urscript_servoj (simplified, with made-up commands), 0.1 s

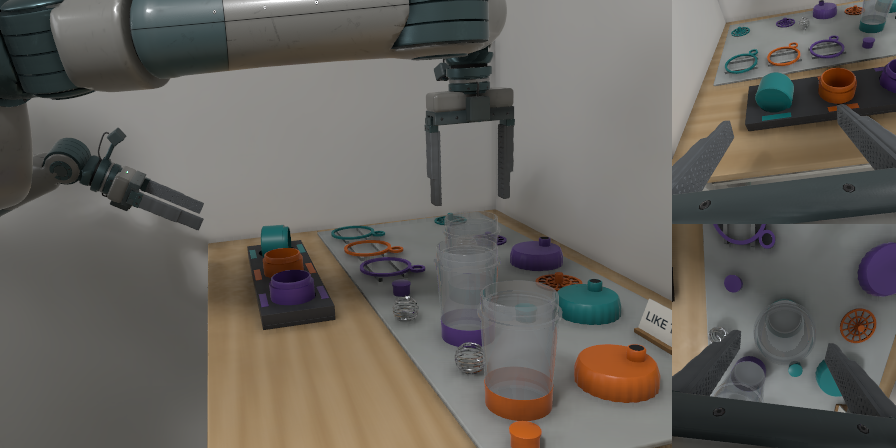R joints 104 85 -106 93 -89 87 -21, 477 -654 187, 0 0 -100, 48 -88 0, 104. L joints 39 26 -64 124 30 -55 22, 528 -105 131, 43 -75 -50, -87 -50 0, 128. Torso joints 794. Base. Camera -547 -785 427, 91 32 -26, 32 -95 -7
right: servoj([1.8077, 1.4891, -1.8569, 1.6224, -1.5535, 1.5198, -0.3691])
right: rq_move(47)
left: servoj([0.6857, 0.4587, -1.1237, 2.1704, 0.5166, -0.9537, 0.3920])
left: rq_move(0)
set_torso([0.794])
set_base([0.000, 0.000, 0.0000])

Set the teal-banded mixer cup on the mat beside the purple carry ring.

right: servoj([1.7575, 1.4803, -1.8788, 1.6129, -1.5599, 1.4483, -0.3693])
left: servoj([0.6859, 0.4584, -1.1240, 2.1706, 0.5156, -0.9544, 0.3919])
set_base([0.000, 0.000, 0.0005])
